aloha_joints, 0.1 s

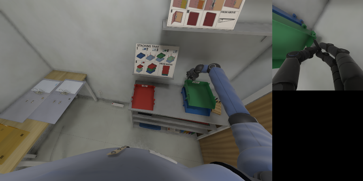R joints 41 38 -27 74 -56 -54 46, 1015 -501 249, 54 -16 -83, 77 48 42, 0, tips 0 -11 176, 15 14 179, -15 4 175. Torso joints 927. Base. Camera 134 4 977, 62 10 -78, 15 -99 -1
[0.722, 0.663, -0.464, 1.297, -0.977, -0.947, 0.808, 0.00, 0.000, -0.011, 0.176, 0.015, 0.014, 0.179, -0.015, 0.004, 0.175, 0.927, 0.000, 0.000, 0.000]

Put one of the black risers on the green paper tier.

[0.719, 0.658, -0.480, 1.287, -0.935, -0.940, 0.787, 0.00, 0.000, -0.003, 0.173, 0.015, 0.000, 0.174, -0.015, 0.003, 0.175, 0.927, 0.000, 0.000, 0.000]
